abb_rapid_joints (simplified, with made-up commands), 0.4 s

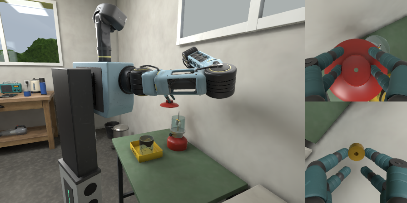R joints 98 77 -75 128 -105 89 -156, 479 -304 470, 56 -10 -82, 76 45 46, 23, tips 18 -19 132, 19 20 131, -19 16 130, -19 -18 131. L joints 76 25 -71 86 -109 65 -82, 595 -10 356, 38 -45 -81, -77 -64 0, 39, tips 18 28 131, 19 -28 131, -19 -32 131, -19 32 131. Torso joints 810. Base. Camera -348 -670 600, 72 65 -23, 67 -74 2
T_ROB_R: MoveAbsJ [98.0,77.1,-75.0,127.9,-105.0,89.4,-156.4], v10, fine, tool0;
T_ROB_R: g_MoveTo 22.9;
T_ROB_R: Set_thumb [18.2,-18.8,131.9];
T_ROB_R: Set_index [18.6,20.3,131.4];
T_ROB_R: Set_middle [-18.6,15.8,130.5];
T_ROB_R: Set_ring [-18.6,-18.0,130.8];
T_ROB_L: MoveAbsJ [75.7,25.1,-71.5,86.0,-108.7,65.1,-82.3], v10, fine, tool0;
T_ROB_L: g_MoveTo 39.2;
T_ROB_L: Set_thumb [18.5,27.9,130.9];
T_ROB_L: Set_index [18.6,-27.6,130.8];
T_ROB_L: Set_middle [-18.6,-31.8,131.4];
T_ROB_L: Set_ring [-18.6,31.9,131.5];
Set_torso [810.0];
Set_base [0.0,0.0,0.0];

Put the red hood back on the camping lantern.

T_ROB_R: MoveAbsJ [98.0,77.1,-75.0,127.9,-104.9,89.4,-156.3], v10, fine, tool0;
T_ROB_R: g_MoveTo 7.8;
T_ROB_R: Set_thumb [18.2,-15.8,130.8];
T_ROB_R: Set_index [18.1,16.6,130.4];
T_ROB_R: Set_middle [-18.6,15.9,130.4];
T_ROB_R: Set_ring [-18.6,-17.7,130.9];
T_ROB_L: MoveAbsJ [77.4,11.2,-74.8,77.7,-113.9,64.1,-75.3], v200, fine, tool0;
T_ROB_L: g_MoveTo 39.7;
T_ROB_L: Set_thumb [18.5,28.1,130.9];
T_ROB_L: Set_index [18.6,-27.9,130.8];
T_ROB_L: Set_middle [-18.6,-0.3,120.4];
T_ROB_L: Set_ring [-18.6,-0.7,121.0];
Set_base [0.0,-0.1,0.0];
